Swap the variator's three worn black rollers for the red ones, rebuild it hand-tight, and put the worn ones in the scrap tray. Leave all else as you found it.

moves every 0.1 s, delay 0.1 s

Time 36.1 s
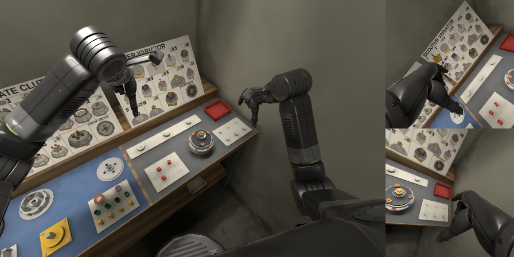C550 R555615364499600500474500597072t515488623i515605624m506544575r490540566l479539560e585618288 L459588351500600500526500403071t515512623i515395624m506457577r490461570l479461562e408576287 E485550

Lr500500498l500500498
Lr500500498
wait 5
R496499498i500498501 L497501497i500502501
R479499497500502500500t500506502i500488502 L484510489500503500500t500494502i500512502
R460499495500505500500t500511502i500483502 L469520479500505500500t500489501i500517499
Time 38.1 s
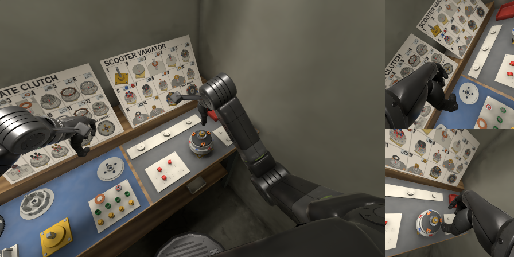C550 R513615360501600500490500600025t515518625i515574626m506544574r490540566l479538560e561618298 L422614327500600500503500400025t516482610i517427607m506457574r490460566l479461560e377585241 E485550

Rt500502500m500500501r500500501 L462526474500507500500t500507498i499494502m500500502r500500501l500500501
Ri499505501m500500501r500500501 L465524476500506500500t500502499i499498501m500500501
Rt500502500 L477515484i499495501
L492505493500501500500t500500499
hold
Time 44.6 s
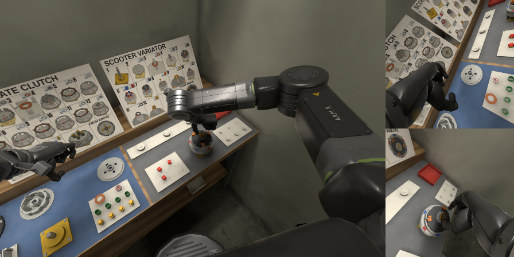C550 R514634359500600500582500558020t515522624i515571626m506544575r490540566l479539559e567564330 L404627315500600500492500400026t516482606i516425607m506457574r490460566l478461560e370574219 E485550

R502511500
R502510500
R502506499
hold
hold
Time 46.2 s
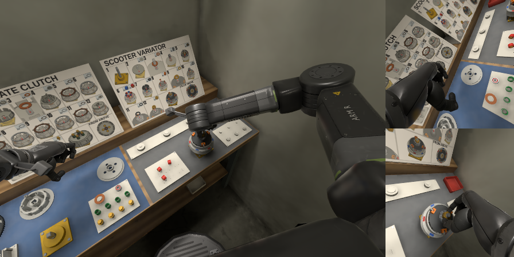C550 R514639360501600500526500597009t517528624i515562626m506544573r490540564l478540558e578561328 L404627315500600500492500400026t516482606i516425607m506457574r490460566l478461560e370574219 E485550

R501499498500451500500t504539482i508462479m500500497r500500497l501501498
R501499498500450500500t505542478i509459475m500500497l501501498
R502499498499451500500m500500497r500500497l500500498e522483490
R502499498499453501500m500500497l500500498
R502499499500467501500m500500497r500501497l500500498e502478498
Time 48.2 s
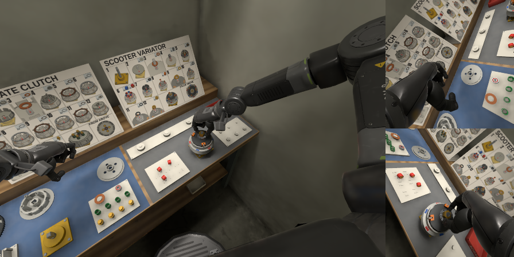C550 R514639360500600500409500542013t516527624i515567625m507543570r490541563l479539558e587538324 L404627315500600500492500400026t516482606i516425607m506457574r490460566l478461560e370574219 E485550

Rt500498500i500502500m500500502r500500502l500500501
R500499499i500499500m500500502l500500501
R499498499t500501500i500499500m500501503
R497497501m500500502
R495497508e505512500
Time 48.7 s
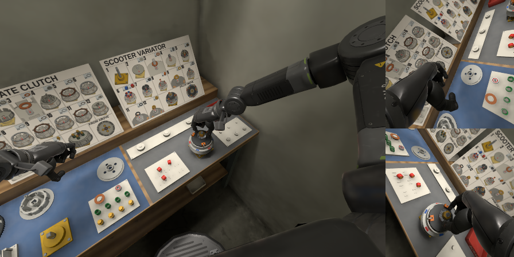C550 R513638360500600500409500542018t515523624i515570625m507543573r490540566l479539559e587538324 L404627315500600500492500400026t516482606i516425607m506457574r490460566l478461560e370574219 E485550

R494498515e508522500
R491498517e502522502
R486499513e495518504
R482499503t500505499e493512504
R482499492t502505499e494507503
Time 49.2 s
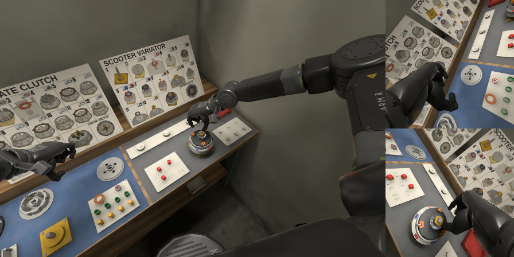C550 R508638366500600500409500542019t514522625i515570625m507543574r490540566l479539560e587546325 L404627315500600500492500400026t516482606i516425607m506457574r490460566l478461560e370574219 E485550

R489499484e499504501
R497499479t504501500e508502497
R507499481t505498500e515504495
R515500487t503497501e518506492
R519500497t501495501
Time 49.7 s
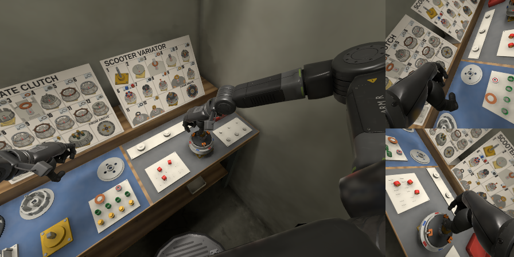C550 R506637359500600500409500542012t517530623i515570625m507543574r490540566l479539560e589549325 L404627315500600500492500400026t516482606i516425607m506457574r490460566l478461560e370574219 E485550

R520501506t499492502
R515501514t496491502
R507501520t493491501
R497502519t490495501
R487501514t491501500
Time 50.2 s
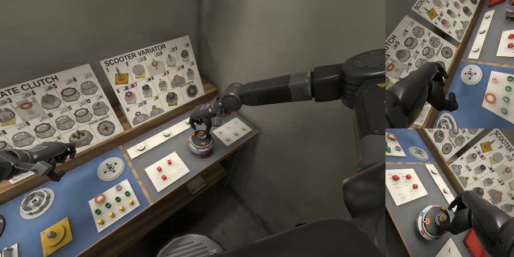C550 R511637364501600500409501542024t519517625i515570625m507543574r490540566l479539560e594551323 L404627315500600500492500400026t516482606i516425607m506457574r490460566l478461560e370574220 E485550

R482499504t495505499
R483499493t498505499
R489499485t502505499
R497499480t504503500e504498498
R507499481t507500501e514502494
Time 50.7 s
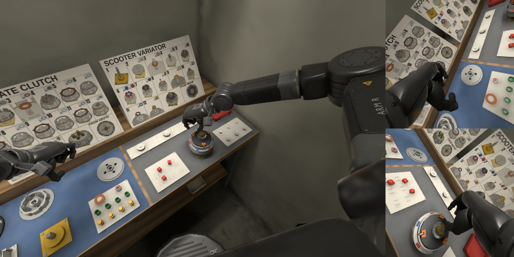C550 R505638363500600500409500541015t507526623i515570625m507543574r490540566l479539560e589551325 L404627315500600500492500400026t516482606i516425607m506457574r490460566l478461560e370574219 E485550

R516499485t508496502e518500492
R520500495t505493502
R521501505t503488503
R516502515t499487502
R508502520t494489501
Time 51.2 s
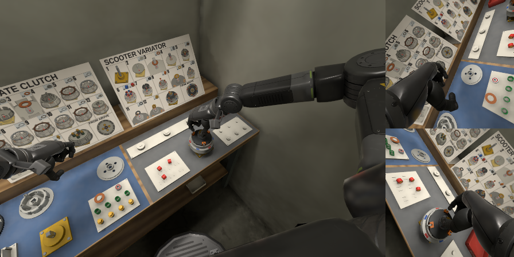C550 R511636360500600500409500542014t523527624i515570625m507543574r490540566l479539560e595550323 L404625315500600500492500400026t516482606i516425607m506457574r490460566l478461560e370574220 E485550

R498502519t491492501
R488502514t490499500
R482500504t494504500
R483499494t497506499e486494506
R489498484t501508499
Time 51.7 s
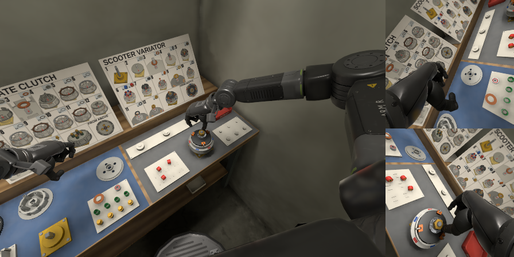C550 R507637365500600500409501542026t510515625i515570625m507543574r490540566l479539560e590552324 L404626315500600500492500400026t516482606i516425607m506457574r490460566l478461560e370574218 E485550

R496498479t505508499
R506501480t509505500
R515502484t512499502
R521501495t508495502
R522502504t505491502
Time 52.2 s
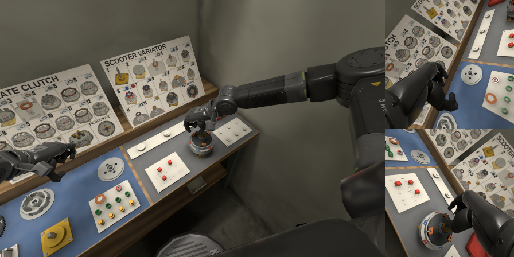C550 R507637359500600500409500541008t516534622i515570625m507543574r490540566l479539560e592551324 L404627315500600500492500400026t516482606i516425607m506457574r490460566l478461560e370574219 E485550

R517503513t501487503
R509502519t495487502
R499503520t492488502
R490504516t491493501
R485506505t489499500e483500508
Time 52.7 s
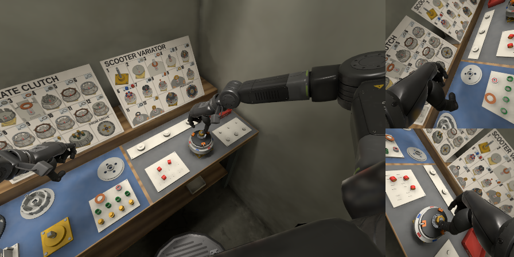C550 R509636366500600499409500542025t524516625i515570625m507543574r490540566l479539560e593552324 L404627316500600500492500400026t516482606i516425607m506457574r490460566l478461560e370575220 E485550

R485506495t488506500
R490505487t488514499
R496505482t493520499
R504505484t501524499
R512504487t508525499
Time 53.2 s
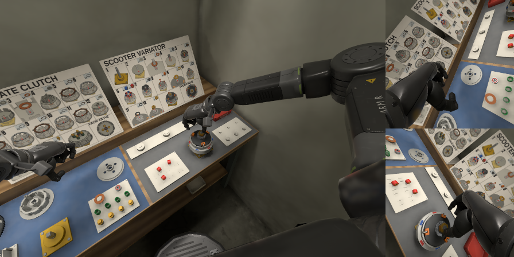C550 R505636361502600500409501542032t501509623i515570625m507543574r490540566l479539560e588549325 L404627315500600500492500400026t516482606i516425607m506457574r490460566l478461560e370574219 E485550

R515504495t513524499e519509491
R516504503t516520499
R511503511t516515499
R504504516t513511498
R494504516t508509498
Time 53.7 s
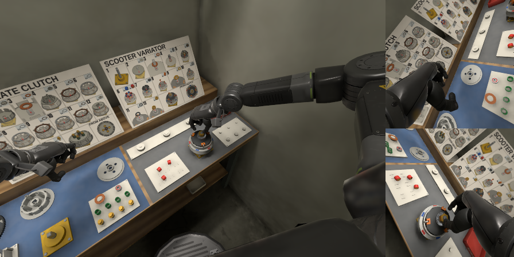C550 R511637363501600500409501542013t515528624i515570625m507543574r490540566l479539560e594552322 L404627315500600500492500400026t516482606i516425607m506457574r490460566l478461560e369575220 E485550

R486505512t504508498
R481505504t501511498
R480505495t501514497
R486503492
Rt498495501
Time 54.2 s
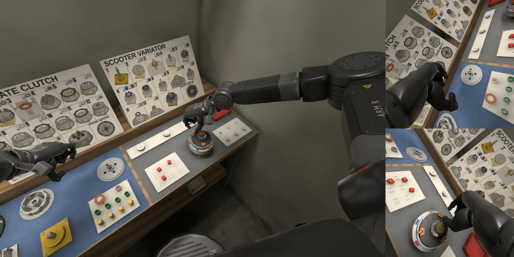C550 R505638364501600499409501541007t519535622i515570625m507543574r490540566l479539560e589553324 L404627315500600500492500400026t516482606i516425607m506457574r490460566l478461560e370574219 E485550

R501498497t496490502
Rt496490502
Rt497493501
R501500497
R502500489
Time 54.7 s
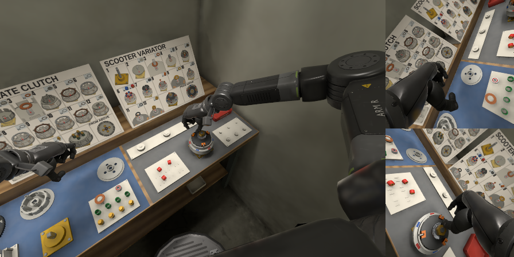C550 R504638364500600500409500542015t516526624i515570625m507543574r490540566l479539560e589553325 L404627315500600500492500400026t516482606i516425607m506457574r490460566l478461560e370574219 E485550

R505500484t499497500e507494497
R512499485e511495495
R518499491t500493501e515497493
R521499501t499490502e513499494
R518500511t496490501e508500496
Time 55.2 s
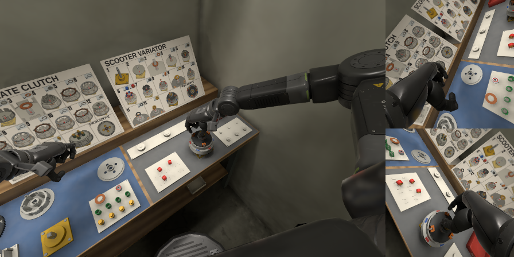C550 R508637358500600500409500542013t519528623i515570625m507543574r490540566l479539560e593551323 L404627315500600500492500400026t516482606i516425607m506457574r490460566l478461560e370574219 E485550

R511500518t494492501
R500499520t493497500
R490500515t497501500
R484499507t501504500
R483498498t502505499
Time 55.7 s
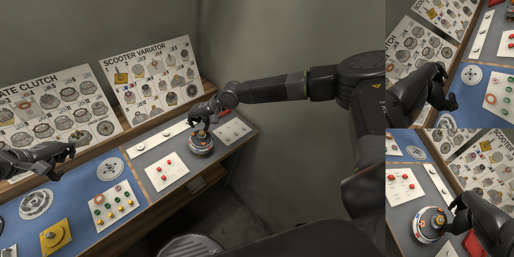C550 R509637365500600500409500542023t513519625i515570625m507543574r490540566l479539560e592552323 L404626315500600500492500400026t516482606i516425607m506457574r490460566l478461560e370574219 E485550

R486498489
R493498481t505505499e496491502
R501499479t507502500
R511500482t508498502
R519500490t504495502
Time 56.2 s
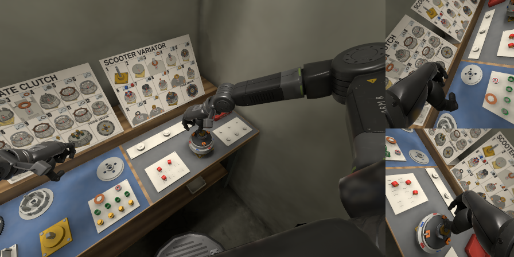C550 R505636360500600500409500541012t515530623i515570625m507543574r490540566l479539560e589549324 L404626315500600500492500400026t516482606i516425607m506457574r490460566l478461560e370574219 E485550

R524500499t502492502
R523499507t498492502
R518498510t494492501
R511497507t493494500i500501500
R504498498t496498499
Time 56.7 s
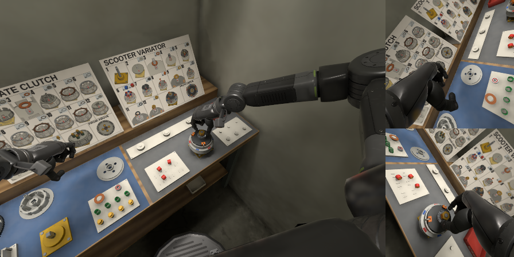C550 R513636361500600500409500542019t518522625i515570625m507543574r490540566l479539560e596550321 L404626315500600500492500400026t516482606i516425607m506457574r490460566l478461560e370574219 E485550

R500498493t498501499
R499498494
Rt500502500
hold
hold
R498502500
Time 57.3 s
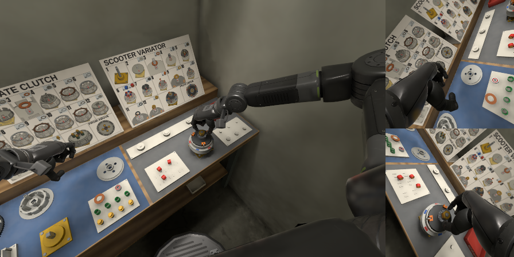C550 R514636360500600500409500542019t515522624i515571625m507543574r490540566l479539560e597549321 L404626315500600500492500400026t516482606i516425607m506457574r490460566l478461560e370574219 E485550

R495503502t501508499i501492499m500500499r500500499l500500499
R494502509t500501500i500499500m499500500r500499500l501500500
R494500516t500508499i500493499r500500499l500500499
R489499516t499500500i499503501r500500501l500500501
R484499511t499503500
